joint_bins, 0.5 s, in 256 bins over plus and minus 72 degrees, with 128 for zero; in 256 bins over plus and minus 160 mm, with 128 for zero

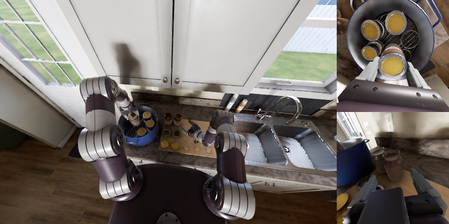R joints 6 80 14 92 -50 -79 -5, 532 -68 106, 68 68 -26, 71 -71 0, 94. L joints 21 27 29 87 5 30 9, 478 334 239, 13 0 -99, -56 83 -7, 70. Torso joints 944. Base. Camera 20 11 904, 62 8 -78, 12 -99 0

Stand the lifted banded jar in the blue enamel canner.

128 128 128 128 128 128 128 255 130 151 123 106 131 129 124 135 128 128 128 128
